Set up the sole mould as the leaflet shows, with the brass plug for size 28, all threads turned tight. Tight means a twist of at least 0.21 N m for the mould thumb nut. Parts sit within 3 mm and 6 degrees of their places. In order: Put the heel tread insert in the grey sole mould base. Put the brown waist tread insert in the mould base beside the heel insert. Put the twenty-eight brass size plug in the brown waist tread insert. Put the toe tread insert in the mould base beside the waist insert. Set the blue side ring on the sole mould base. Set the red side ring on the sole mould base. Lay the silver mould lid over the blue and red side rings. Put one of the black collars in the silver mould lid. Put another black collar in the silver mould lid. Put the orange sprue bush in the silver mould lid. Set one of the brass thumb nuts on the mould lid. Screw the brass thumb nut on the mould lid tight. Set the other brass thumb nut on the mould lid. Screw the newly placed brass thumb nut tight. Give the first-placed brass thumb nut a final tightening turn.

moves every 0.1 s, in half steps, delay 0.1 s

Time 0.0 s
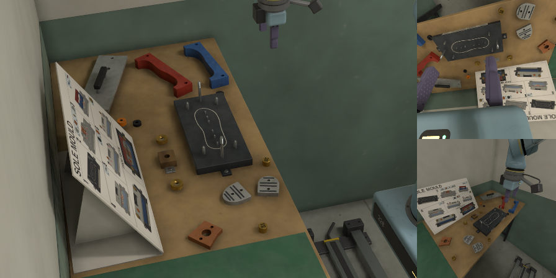C538 R532703587501600500522499402072e600639544

hold
R500506500
R500520500e500518500
R500536500e500536500
R500546500e500544500
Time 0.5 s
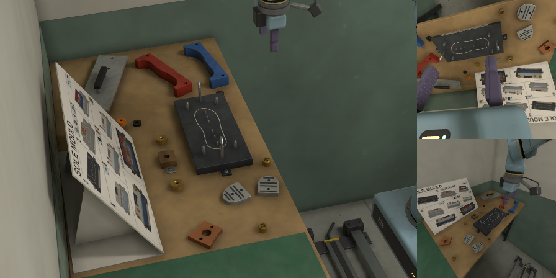C538 R532706587501600500522499402072e600640544

R500548500e500542500
R500544500e500540500
R500532500e500540500
R500516500e502528499
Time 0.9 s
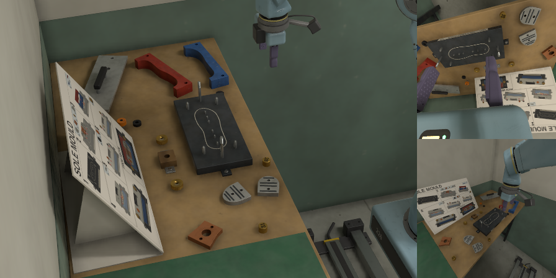C538 R532716587501600499522499402072e600649544

hold
R500498500
hold
hold
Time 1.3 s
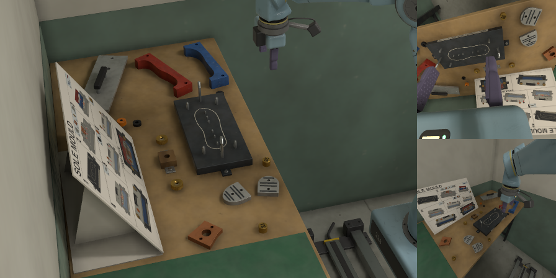C538 R532717587501600500522499402072e600653544

R501504482500496500500
R503506459500494500488
R506510431500490500500
R507514411500484500500
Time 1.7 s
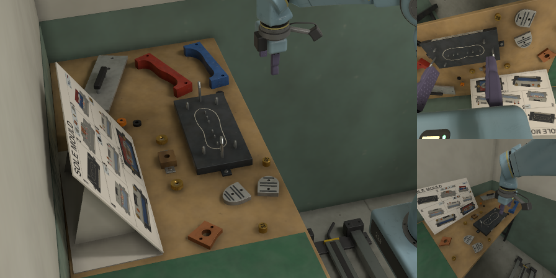C538 R533718581501600500525499403070e602652542

R507516394500480500500
R508518382500480500500
R509518380500478500500
R509518378500476500500
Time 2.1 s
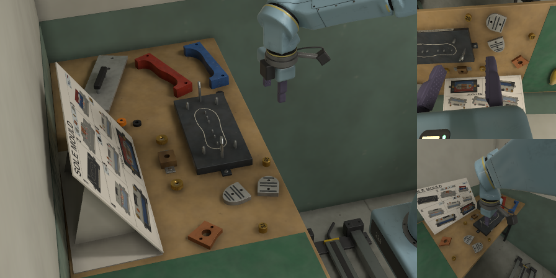C538 R535722557501600500539500408060e610650535

R507520380500476500500
R508520378498476499500
R509520378498474499500
R509522380500472500500
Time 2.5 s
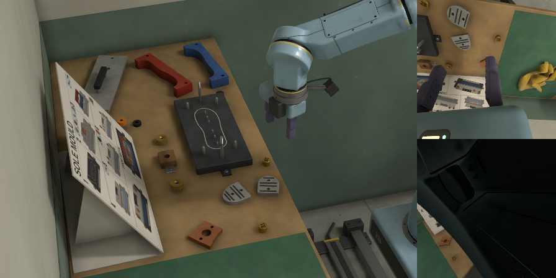C538 R537726531501600500556500417060e614649531

R509522380500472500500
R507522380498470501500
R509524378498466499500
R509526380500464500500
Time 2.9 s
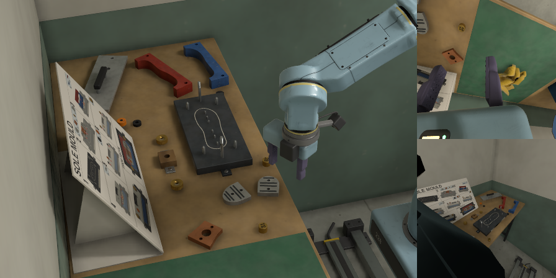C538 R539731504500600500573500432060e613650528

R507530380500462500500
R508530384499458502500
R506532392499454502500
R507532403498452499500
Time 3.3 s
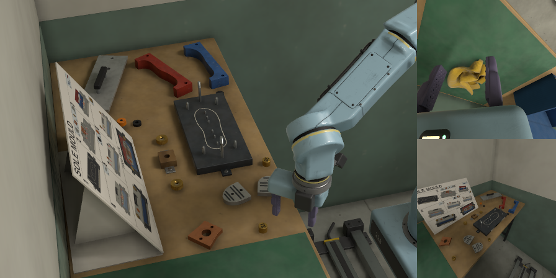C538 R541737478500600501591500458060e603651523

R505532421498452499500
R503530441500458500500
R501528463499476502500
R501526480
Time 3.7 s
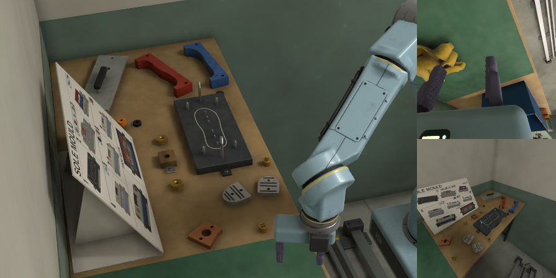C538 R543744462500600500599500489060e592655517

R500514492
R499504498500500500500
hold
hold
hold
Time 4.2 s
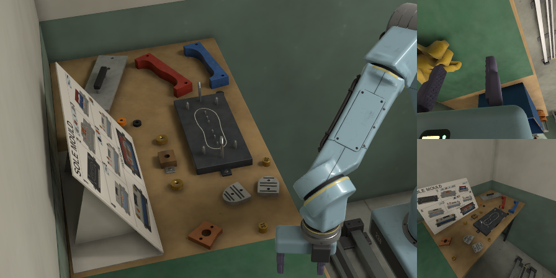C538 R543747460500600500600500490060e590656515

B500496500
B500489500
B500481500
B500474500
B500467501
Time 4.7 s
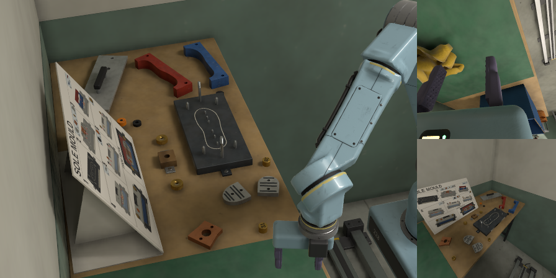C538 R542747465500600500600500490060e589656519

B500461501
B500455501
B499449500
B499444500
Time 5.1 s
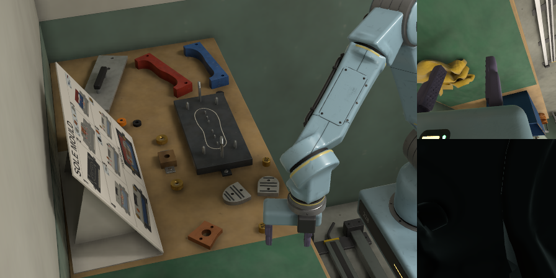C538 R538747481500600500600500491060e585656535

R502500501 B500440501
B500436501
B500434501
B499433501
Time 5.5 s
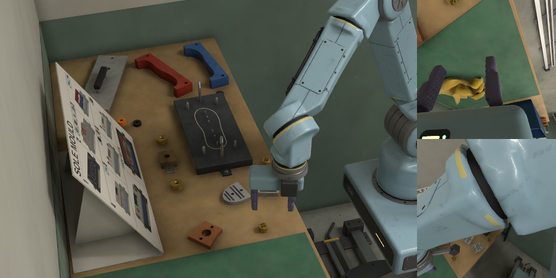C538 R533747506500600500600500491060e580656561

B499432501
B500431501
B499432501
B499435501
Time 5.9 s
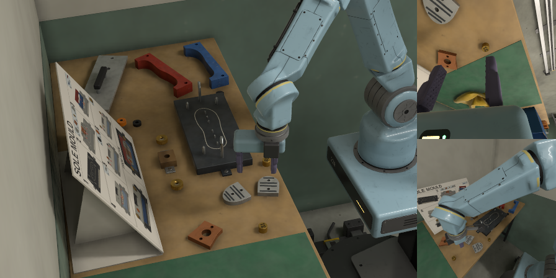C538 R527747535500600500600500491060e573656590

B500437501
B499440501
B499444500
B499449500
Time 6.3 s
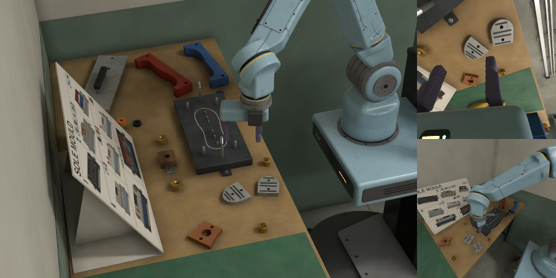C538 R521747563500600500600500491060e568656618

B499455501
B500461501
B500467500
B499473500
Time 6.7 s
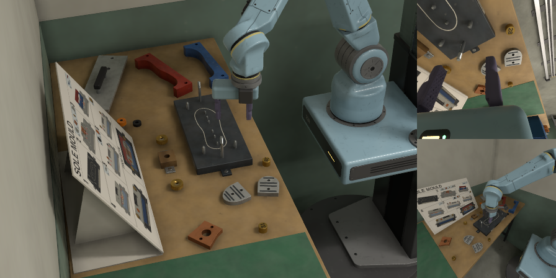C538 R517747582500600500600500491060e563656637

B499481500
B500489500
hold
hold
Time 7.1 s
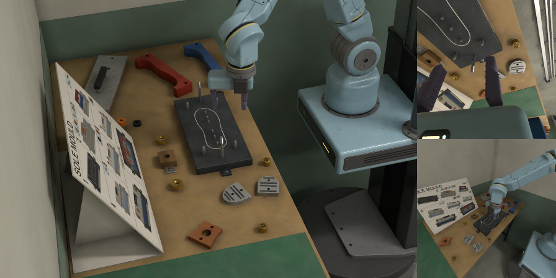C538 R515747591500600500600500491060e562656646

hold
hold
R501500498
R508506484
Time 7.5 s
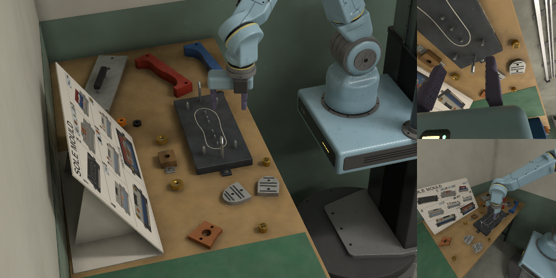C538 R515747591500600500600500491060e562656646

R517514465
R527522443
R536528425
R545538407
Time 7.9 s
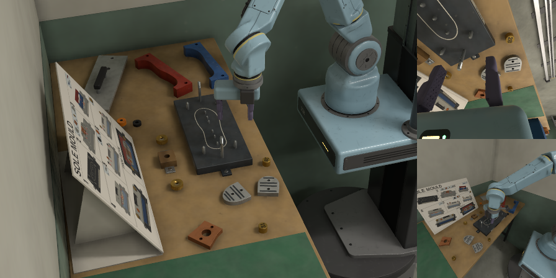C538 R520750582500600500600500491060e560658642

R548544399
R546546405
R543546416498502499500
R534546434
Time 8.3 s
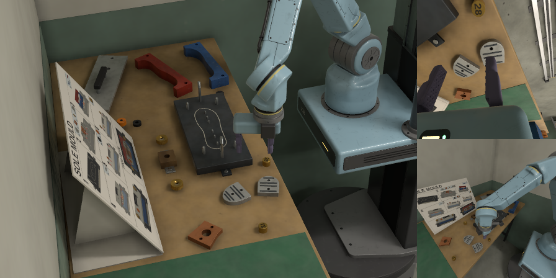C538 R530760561500600500600500491060e554664628

R523544450
R515538469
R508530484
R502516494
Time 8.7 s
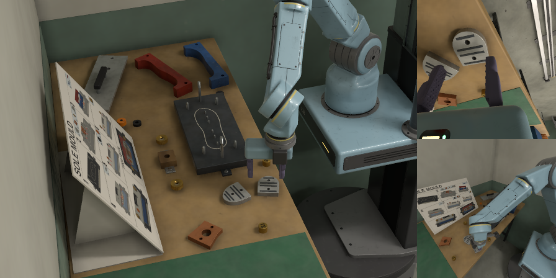C538 R535769552500600500600500491060e552670617

hold
hold
hold
R502510501
R505522503
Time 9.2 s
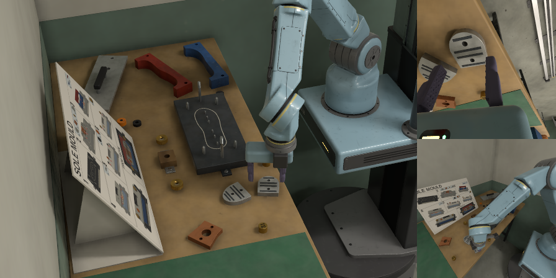C538 R535770551500600500600500491060e551671616

R503528503
R502526501
R498520499
R496514501
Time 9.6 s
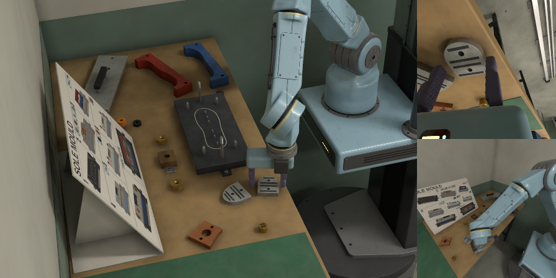C538 R536775552500600500600500491060e550673614

R496508501
R496504501
hold
hold
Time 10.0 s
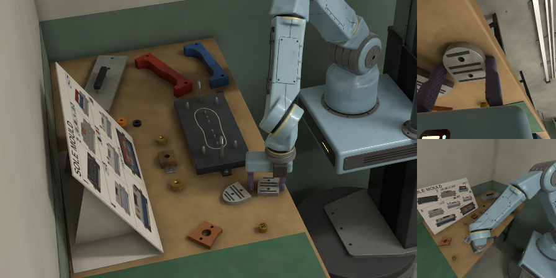C538 R535778552500600500600500491060e549674613

R500500500502500501460
R500500500502500501460
R501500498500500500460
R500498500500500500460
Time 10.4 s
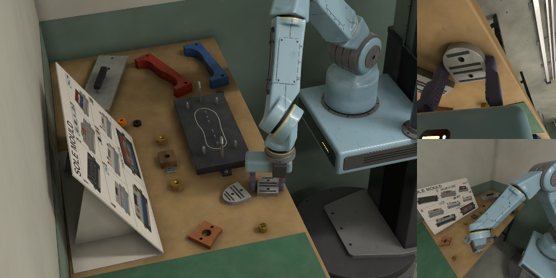C538 R535778552500600500600500491050e549674613

R500500500500500500490
R500500500500500500490
R500500500500500500490
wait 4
R500480500
R499456502500504500500
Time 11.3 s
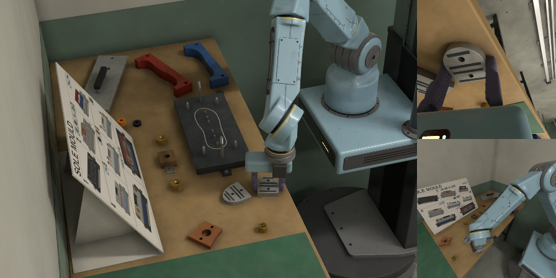C538 R535778552500600500600500491049e549674613

R491432510500518500500
R481418518500536500500
R467418531498562499500
R458434543498584499500
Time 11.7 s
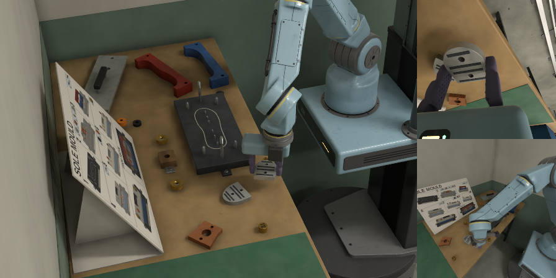C538 R532764554500600500597500476049e554668619

R452456547501592498500
R450470547500594500500
R450482547500594500500
R450490549500596500500
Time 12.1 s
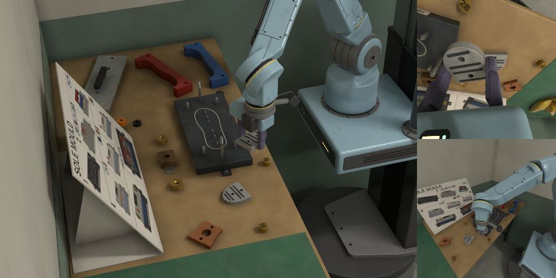C538 R522753563500600500561500421049e558663626

R450494547500596500500
R453498545500594500500
R450502547500594500500
R450504547500594500500
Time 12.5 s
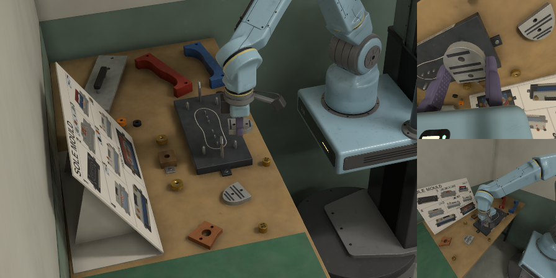C538 R512752574500600500493500400049e559662628

R450508547498594499500
R450514547498594499500
R453524543500588500500
R458532541500580500500
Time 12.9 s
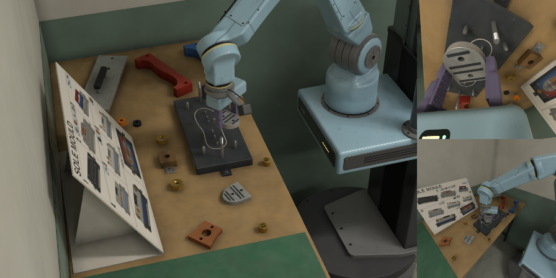C538 R501754584500600500429500430049e557663628

R467542533500566500500
R475548524500548500500
R486544513500528500500
R494534507500512500500
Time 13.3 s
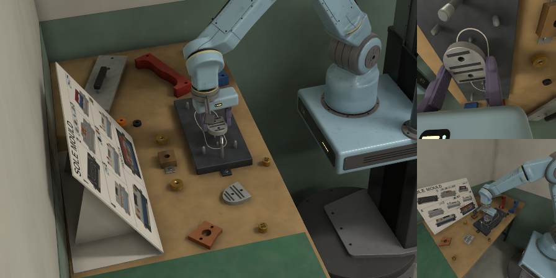C538 R493763591500600500404500474049e553666625

R497518503
hold
hold
hold
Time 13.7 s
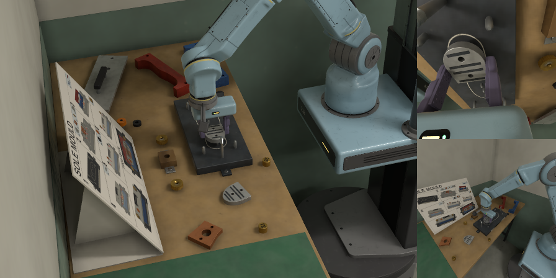C538 R492768592500600500402500479049e551668623

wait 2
R502502501
R504506501500502500500
R503508503
R501508502
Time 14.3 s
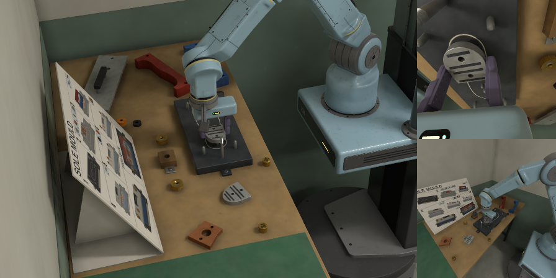C538 R493768592500600500402500479049e551668623

R502508501
R500508500
R500508500
R500508500
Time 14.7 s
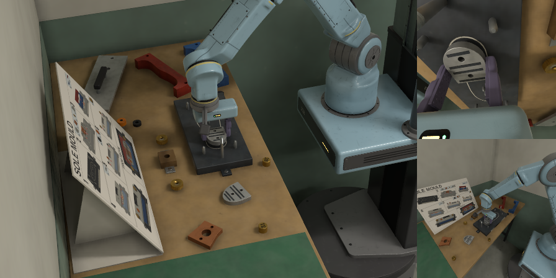C538 R493770592500600500402500480049e550669623

R500508500
R500508500
R500508500
hold
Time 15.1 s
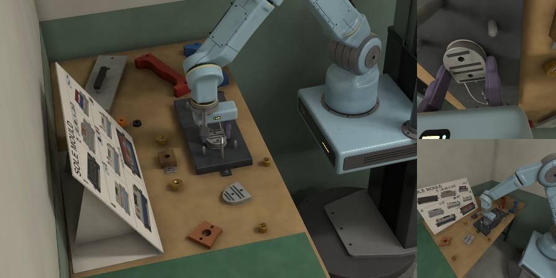C538 R493772592500600500402500479049e549669622

hold
R500502500498500499511
hold
R500500500
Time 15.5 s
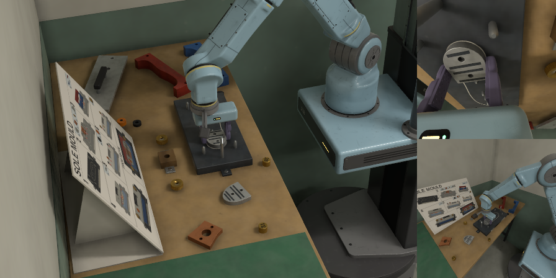C538 R493772592500600500402500479049e549669622

hold
hold
R496500499
R494492498
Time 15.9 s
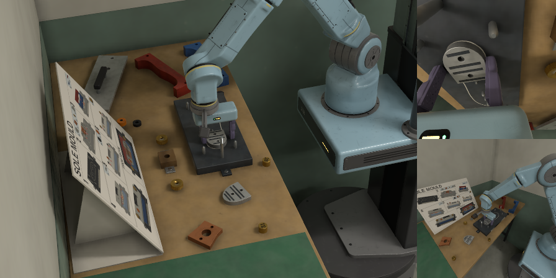C538 R493772592500600500402500479060e549669622

R496474499
R500454494500494500500
R502434478502480501500
R504428453502460501497
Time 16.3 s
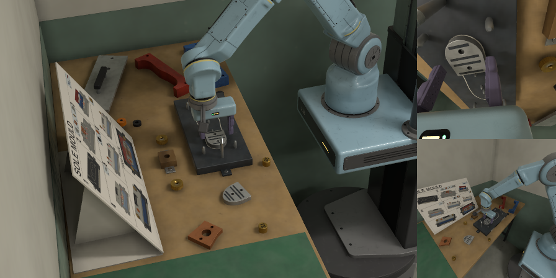C538 R492767592500600500403500478060e551668624

R508440423500434500500
R510460401500414500500
R510480391500406500500
R510494391499406502500
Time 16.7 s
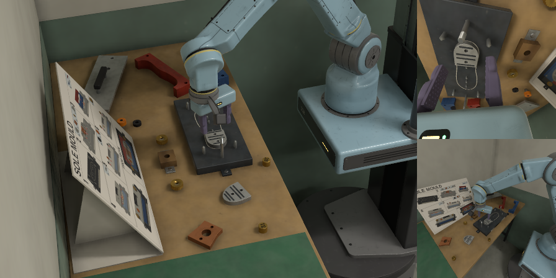C538 R494754576500600500423500436057e552668622

R510500393499408502500
R512500393502406501500
R510502391502406501500
R510504391500406500500
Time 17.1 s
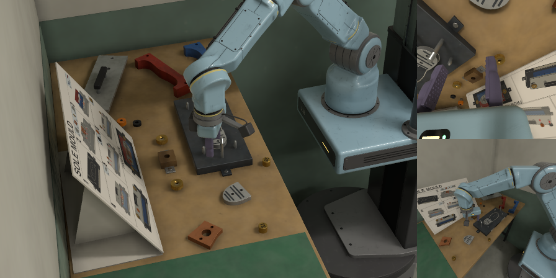C538 R496753553500600500484500401057e546677612

R512510393500406500500
R511522395499408502500
R509538403499416502500
R507550419500430500500
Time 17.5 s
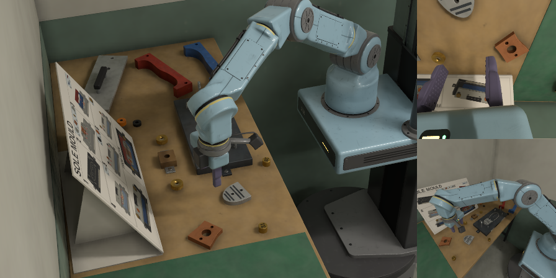C538 R498755529500600501552500415057e542693598

R504560445498452499500
R502556469498472501500
R500544485499488502500
R500530494500496500500
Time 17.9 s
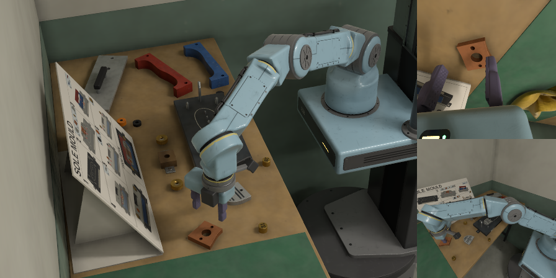C538 R500767516500600500581500441057e540709587

R498514499
R499504502
hold
hold
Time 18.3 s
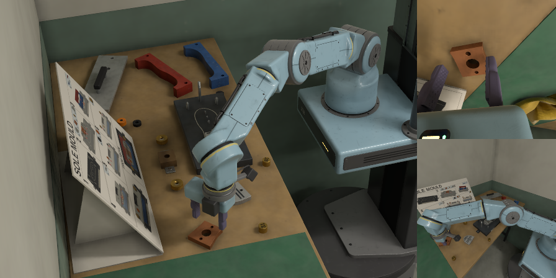C538 R500771516500600500582500443057e540711586

R498510499500502500500
R498520499
R498526499500502500500
R498526499
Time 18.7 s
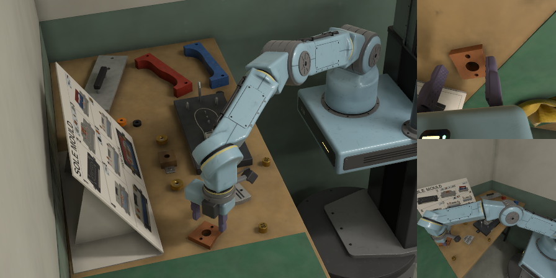C538 R499773516500600500582500442057e539712586

R498520501
R495514503
R495506503
hold
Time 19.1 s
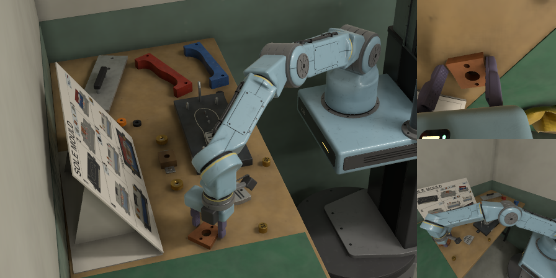C538 R499778516500600500581500442057e539713586

hold
R500500500500500500460
R500500500500500500460
R500500500500500500460
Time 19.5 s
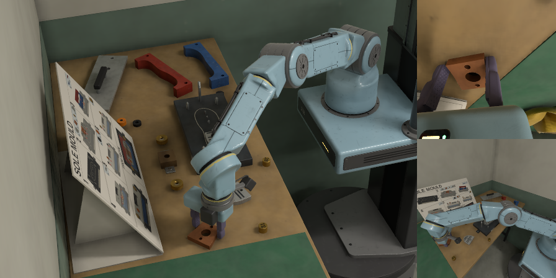C538 R498778516500600500581500442051e538714586

R500500500500500500460
R500500500500500500490
R500500500500500500490
R500500500500500500490
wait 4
R500482500
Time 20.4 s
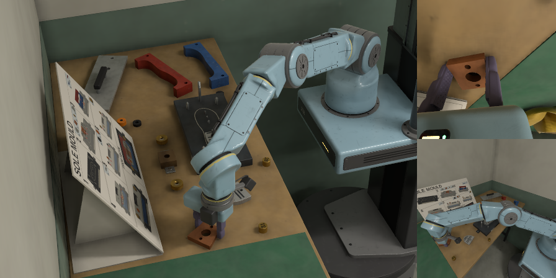C538 R498778516500600500581500441048e538714586

R499462502500502500500
R499438512500508500500
R498424524500518500500
R497420551500538500500e502424548
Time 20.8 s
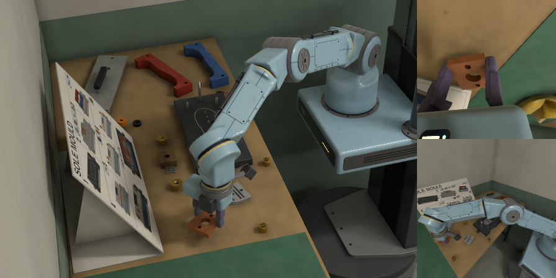C538 R498768518500600500578500438048e539710587

R494426577500558500500
R490440599500574500500
R492460608500582500500
R493478614501586498500
